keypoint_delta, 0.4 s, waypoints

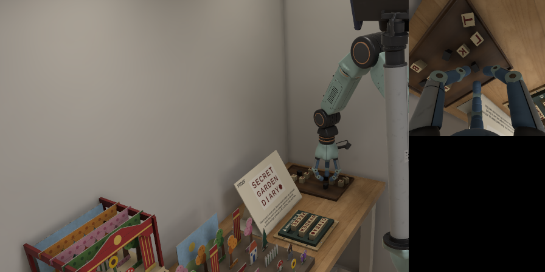R 393 882 1562, 0 100 0, -28 -1 -96, 28, tips 0 -22 147, 19 11 146, -19 11 146. Base. Camera 943, -4 39 92, 99 10 0

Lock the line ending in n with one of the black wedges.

R500535499501500505498500496t500501499i500501500m500500500
